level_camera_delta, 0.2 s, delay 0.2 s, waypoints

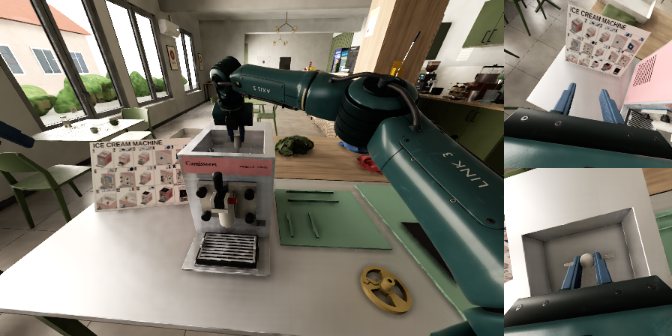R -49 194 539, 4 88 47, 100 -1 -7, 23. L -471 119 305, -13 77 63, 98 0 20, 45. Base. Camera 532, 0 50 86, 100 0 0

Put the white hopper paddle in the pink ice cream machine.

R500510500500498501477 L501500500500500500500 B500500500
